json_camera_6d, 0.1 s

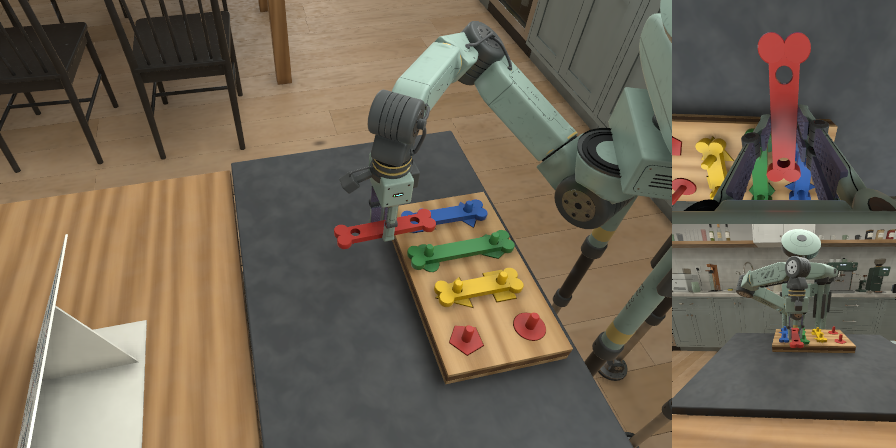R 91 1 948, 0 65 76, -24 -73 63, 30. Base. Camera 822, -1 -66 -75
{"arm": {"position": [0.091, 0.001, 0.948], "rotation": [-0.970, 0.187, -0.156, -0.244, -0.734, 0.634], "gripper": 0.030}, "base": [0.000, 0.000, 0.000]}

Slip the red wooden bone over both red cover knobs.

{"arm": {"position": [0.129, 0.030, 0.922], "rotation": [-0.971, 0.187, -0.147, -0.238, -0.728, 0.643], "gripper": 0.021}, "base": [0.000, 0.000, 0.000]}
